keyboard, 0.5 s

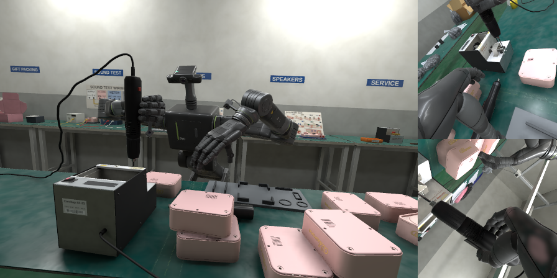R -196 36 530, -40 0 -92, 92 6 -40, 40, tips 14 20 124, 21 75 125, 4 75 126, -12 75 122, -27 70 109. L 20 169 564, -16 98 8, 79 8 61, 96, tips 15 22 118, 21 -115 119, 4 -116 120, -13 -116 117, -29 -113 96. Base. Camera 303, 1 17 98, 100 -5 0

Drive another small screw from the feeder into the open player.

R> d5 r1 s7 x15
